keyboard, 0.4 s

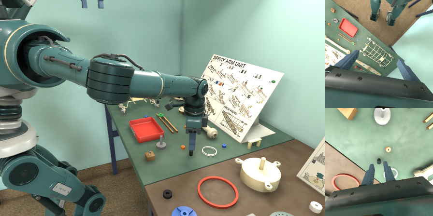R 104 417 605, 1 100 0, 15 0 99, 26. L -291 -27 965, -2 100 1, -76 -2 65, 110. Base. Camera 466, 0 42 91, 100 0 0

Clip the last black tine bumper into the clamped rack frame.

R> a1 f5
